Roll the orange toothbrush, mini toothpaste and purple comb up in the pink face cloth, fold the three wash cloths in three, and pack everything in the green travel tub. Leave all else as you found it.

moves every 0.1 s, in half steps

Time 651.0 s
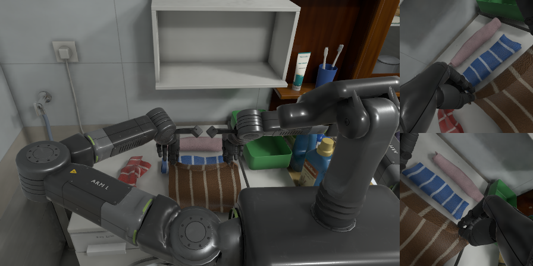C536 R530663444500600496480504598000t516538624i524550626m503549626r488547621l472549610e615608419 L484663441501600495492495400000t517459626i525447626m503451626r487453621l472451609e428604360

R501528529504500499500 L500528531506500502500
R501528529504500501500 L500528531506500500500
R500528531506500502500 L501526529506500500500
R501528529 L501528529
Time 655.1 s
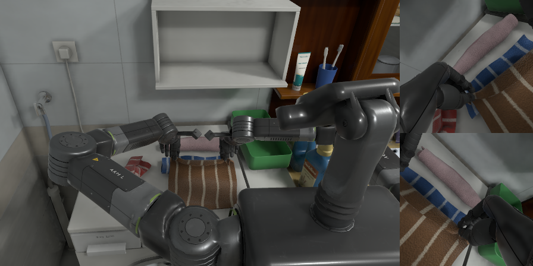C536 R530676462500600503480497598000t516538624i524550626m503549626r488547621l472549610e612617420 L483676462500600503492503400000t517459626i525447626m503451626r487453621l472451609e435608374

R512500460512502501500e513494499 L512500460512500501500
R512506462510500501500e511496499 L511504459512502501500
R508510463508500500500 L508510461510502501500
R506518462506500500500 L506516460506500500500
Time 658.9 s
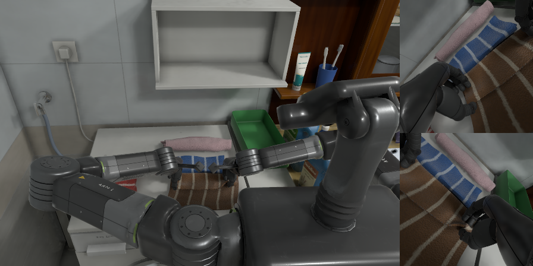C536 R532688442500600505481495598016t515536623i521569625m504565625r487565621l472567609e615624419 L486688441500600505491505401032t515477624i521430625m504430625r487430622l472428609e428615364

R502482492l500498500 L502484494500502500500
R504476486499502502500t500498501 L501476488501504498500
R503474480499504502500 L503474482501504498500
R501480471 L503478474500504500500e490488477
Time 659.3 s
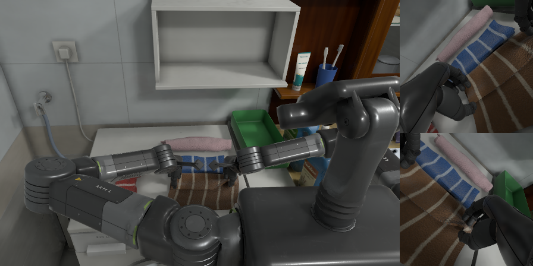C536 R533684440499600505482495598020t515532624i521570625m504565625r487563621l472565609e616622419 L486684439501600505489505401032t515477624i521430625m504430625r487430622l472428609e427614361

R501488463500504500500t500495500i500498500m500501500r500502500l500502500 L502488468500504500500
R502494459500504500500t500492500i499500500m500505501r500507500l500508500e487496501 L503492466500506500500
R502498459500504500500t500492500i499500500e485496500 L501496463500506500500
R502502459500504500500i500501500 L501500463500506500500
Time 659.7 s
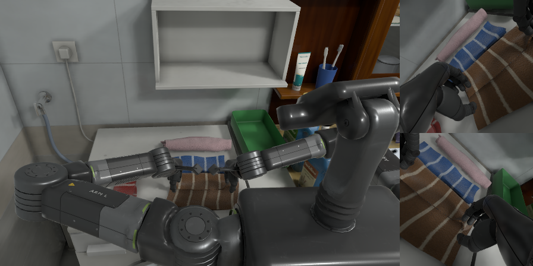C536 R533683432499600505485495599028t515526624i520569625m504569625r487569621l472571609e614621420 L486683432501600505485505401032t515477624i521430625m504430625r487430622l472428609e425614355

R502504461500504500500m500501500 L503504464
R502510461 L503508464500502500500
R503512466500502500500 L502510468500502500500
R503510472 L502510476498502499500
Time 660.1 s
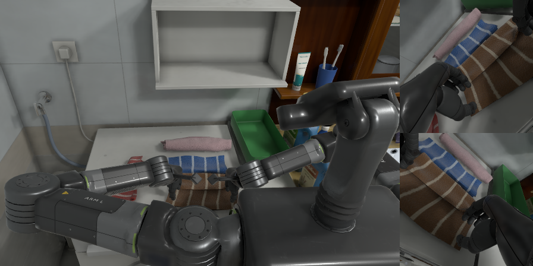C536 R533685424499600505487495599031t515524624i521570625m504570625r487570621l472573609e612624419 L486685425501600505483506402032t515477624i521430625m504430625r487430622l472428609e424615349

R501504482 L502506484498502499500
L502502492
R502500499
hold
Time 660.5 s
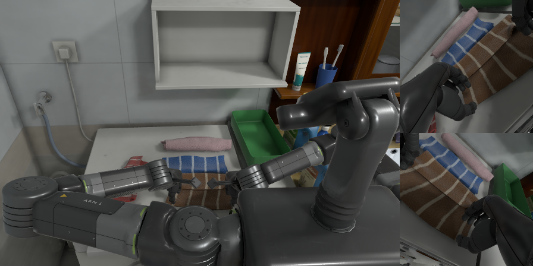C536 R533686422499600505488495599031t515524624i521570625m504570625r487570621l472573609e611625419 L486686423501600505482505402032t515477624i521430625m504430625r487430622l472428609e423616348

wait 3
L502498501
hold
hold
R502506499500502500500 L502506501
R501514498 L502514501500502500500
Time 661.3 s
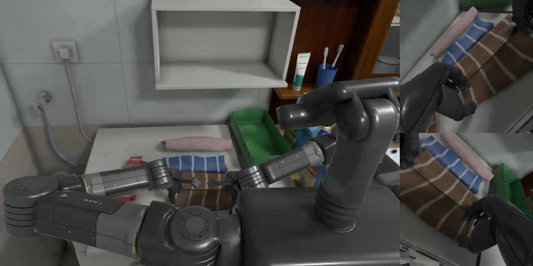C536 R533687422499600505488495599031t515524624i521570625m504570625r487570621l472573609e611625419 L486687423501600505482505402032t515477624i521430625m504430625r487430622l472428609e423616349

R501518498500502500500 L502516501
R500516500 L501516502500502500500
R500516500500502500500e494506498 L501516502
R502516499e492504498 L502516501501502502500
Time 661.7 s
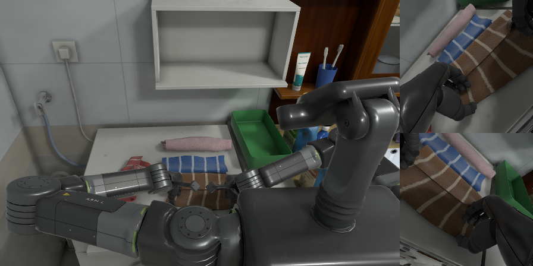C536 R533691422499600505489495599031t515524624i521570625m504570625r487570621l472573609e610627419 L486691424502600504481505402032t515477624i521430625m504430625r487430622l472428609e424617350

R502510499 L502508501
hold
hold
Rt500504500i500495500m500495500r500496500l500495500 Lt500495500i500505500m500505500r500505500l500505500
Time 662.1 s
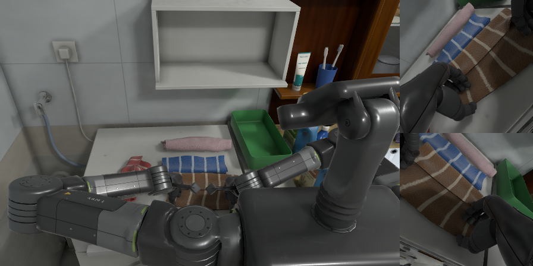C536 R533692422499600505490495599030t515524624i521570625m504570625r487570621l472573609e610628419 L486692424501600505480505402031t515477624i521431625m504430625r487430622l472428609e424617351

hold
Rt500504500i500495500m500495500r500496500l500495500 Li500505500r500505500l500505500
Rt500504500i500495500m500495500r500496500l500495500 L502500499t500496500i500506500m500505500r500505500l500505500
Ri500495500m500495500r500496500l500495500 Li500506500m500505500r500505500l500505500
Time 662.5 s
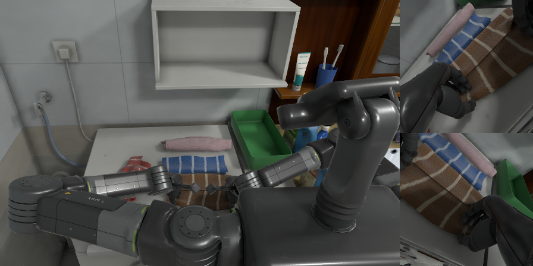C536 R533692422499600505490495599020t515529624i521564626m504563625r487565621l472566609e610628419 L486692424501600505480505402019t515471624i521437626m504436625r487436622l472435609e424617351

Rt500503500i500495500m500495500r500496500l500495500 Lt500497500i500506500r500505500l500505500
Rt500504500i500494500m500495500r500496500l500495500 Lt500496500i500506500m500505500r500505500l500505500
Ri500494500m500495500r500496500l500495500 Li500506499m500505500r500505500l500505500
Rt500504500i500494499m500494499r500496500l501495500 Lt499496500i500507499m500505500r500505500l500505500
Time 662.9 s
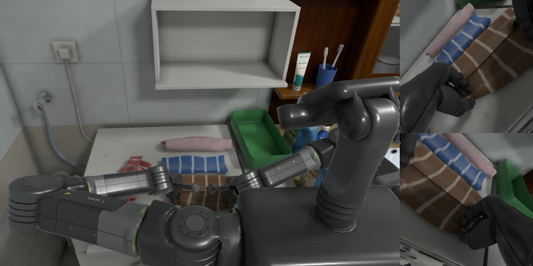C536 R533692422499600505490495599010t516532624i521558626m504558626r487560621l472560609e610627419 L486692424501600505480505402009t516467624i521443626m504442625r487443622l472441609e424617351

Rt500504500i500493499m500494499r500495500l501495500 Lt499496500i500507499m500505500r500505500l500505500
Rt499504500i500494500m500495500r500495500l500495500 Lt499496500m500505500r500505500l500505500
Rt499504500i500495500m500496500r500495500l500495500 Lt500496500i500505500m500505500r500505500l500505500
Rt499505500i500494499m500495500r500495500l500495500 Lt500495500i500506499m500505500r500506500l500505500
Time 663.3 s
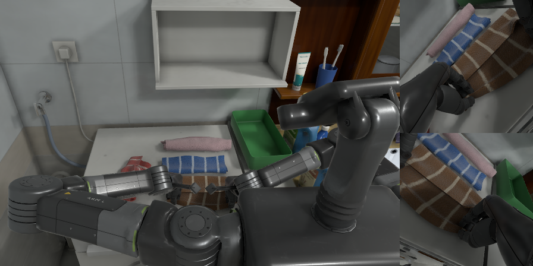C536 R533692422499600505490495599003t515535625i521553626m504553626r487554621l472554609e610627419 L486692424501600505480505402003t515465625i522448626m504447626r487449622l472447609e424617351

Rt500506500i500493498m500494500r500495500l500495500 Lt500494500m500506500r500505500l500505500
Rt500503499r500495500 Lt500498499m500506499
Rt500512496i499492497m500496497r500495500 Lt500491498i499506498m500503499
Rt501522492i498487495m501493496 Lt501481494i498512496m500505497
